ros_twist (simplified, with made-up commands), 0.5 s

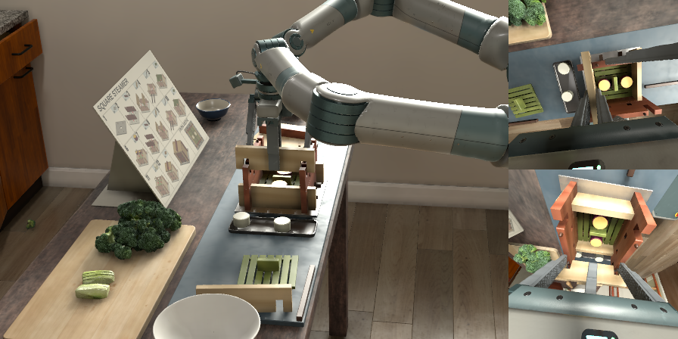R 657 18 146, 0 64 -77, -100 1 0, 125. L 655 67 133, 0 0 -100, 0 -100 0, 13. Base. Camera 303 1793 976, 20 -88 -44, -98 -20 -5

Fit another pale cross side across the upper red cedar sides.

right_twist: {linear: {x: -0.001, y: 0.000, z: 0.001}, angular: {x: 0.00, y: 0.00, z: 0.00}}
right_gripper: {position: 0.126}
left_twist: {linear: {x: -0.001, y: 0.000, z: -0.052}, angular: {x: 0.00, y: 0.00, z: -0.01}}
left_gripper: {position: 0.000}
cmd_vel: {linear: {x: 0.000, y: 0.000}, angular: {z: 0.002}}
